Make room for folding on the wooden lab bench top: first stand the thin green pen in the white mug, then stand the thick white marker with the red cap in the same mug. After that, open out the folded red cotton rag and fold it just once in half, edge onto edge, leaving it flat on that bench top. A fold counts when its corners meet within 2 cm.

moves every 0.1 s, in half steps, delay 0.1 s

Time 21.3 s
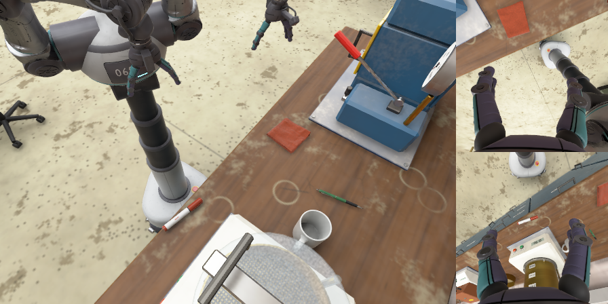C557 R463598355500600500590500543083t500450596i508549597m492549597e409554367 L529601399500600500410500457083t500550596i508451597m492451597e474552401

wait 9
R494498500500498500500 L503500495499500498500
R468494491499488498500 L522508465494496490500t500496500i500504500m500504500
R440488483498476494500 L544514432489490478500t500493500i500507500m500507500
R425486478498470494500 L552520417485488473500t500490497i500510497m500510497
R424486477498470494500 L552524414485488473500t500489493i500511493m500511493
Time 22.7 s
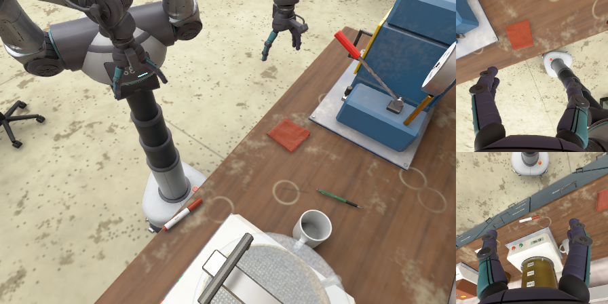C557 R455596353503600499585498553083t500450596i508549597m492549597e402552366 L536603389510599495412507453078t500545596i508456597m492456597e476554398

R425486478496470495500e414506472 L554530416483488475500t500490492i500511491m500511491
R425484478495470494500e413520462 L555532417483488475500t500491491i500511490m500511490
R424486477495470494500e415530463 L552536417483488475500t500491493i500510493m500510493
R425486478496470495500e420536469 L551538418483490475500t500490495i500510496m500510496
R425486478496470495500e425538475 L551542421482490476500t500491497i500506498m500506498
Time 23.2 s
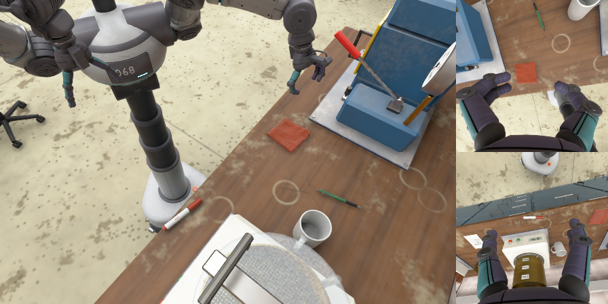C557 R435592347509600497567497574083t500450596i508549597m492549597e379555358 L550612366534593483421518442046t500530586i508473586m492473586e482562388

R425484478495470494500e429538485 L552546423482490476500t500492499
R425484478493470495500e432536496 L550550424482492476500t500496500i500500499m500500499
R425486478495470497500e436536500 L549552422480492477500t500492498i500505498m500505498
R426486480495472497500e443538502 L549552425482492479500t500502500i500501500m500501500
R430486481493474495500 L546550431483492480500t500500501i500502500m500502500
